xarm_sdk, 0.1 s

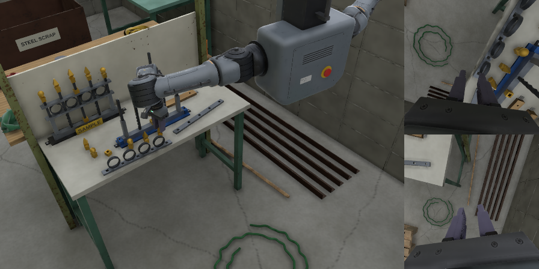R 460 -348 375, 22 14 -97, 54 -84 0, 27. L 331 473 175, 0 0 -100, 92 38 0, 26. Base. Camera -922 872 1260, 67 -33 -66, -48 -88 -5
right.set_servo_cartesian([460.2, -348.1, 374.6, 179.9, -15.0, 32.5])
right.set_gripper_position(241)
left.set_servo_cartesian([331.3, 473.3, 174.9, -179.8, 0.1, 112.6])
left.set_gripper_position(239)
base.move(0.0, 0.0, 0.0)

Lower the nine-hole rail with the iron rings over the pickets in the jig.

right.set_servo_cartesian([460.1, -347.8, 374.5, 179.9, -14.9, 32.5])
left.set_servo_cartesian([331.3, 473.8, 175.0, -179.9, 0.1, 112.5])
base.move(0.0, 0.0, -1.6)
